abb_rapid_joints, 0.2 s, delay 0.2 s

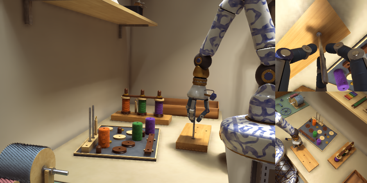R joints 21 12 1 144 8 21 -43, 336 -85 904, 8 3 -100, 96 27 9, 19, tips 0 -17 146, 16 9 146, -15 9 146. Torso joints 552. Base. Camera 258 1121 1189, 27 -95 -14, -96 -27 2
MoveAbsJ [21.1,11.8,1.3,143.9,8.3,20.5,-43.1], vmax, fine, tool0;
g_MoveTo 19.3;
Set_thumb [0.0,-17.3,146.1];
Set_index [15.6,9.0,146.3];
Set_middle [-15.1,9.1,146.2];
Set_torso [552.1];
Set_base [0.0,0.0,0.0];

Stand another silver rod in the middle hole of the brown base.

MoveAbsJ [19.9,-0.8,0.4,139.7,5.2,37.1,-39.3], vmax, fine, tool0;
g_MoveTo 19.4;
Set_thumb [0.0,-17.2,146.1];
Set_index [15.5,9.1,146.2];
Set_middle [-15.1,9.2,146.2];
Set_base [0.1,0.0,0.0];
